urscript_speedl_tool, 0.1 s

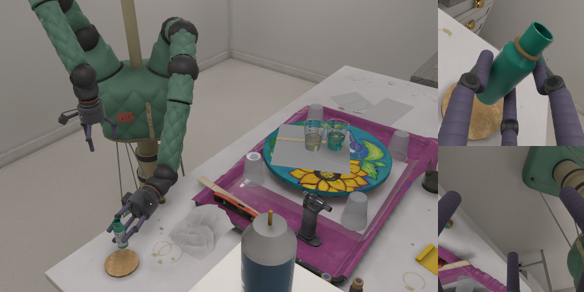R -435 760 1172, 0 100 0, -81 0 59, 100. L -305 833 802, -48 18 -86, -51 -85 11, 43. Camera 1804, -1 56 83, 100 3 0

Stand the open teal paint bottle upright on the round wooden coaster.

speedl(in_tool([0.000, 0.000, 0.000, 0.00, 0.00, 0.00]), a=5) # right
rq_move(4) # right
speedl(in_tool([-0.029, -0.014, 0.038, 0.00, 0.00, 0.00]), a=5) # left
rq_move(161) # left
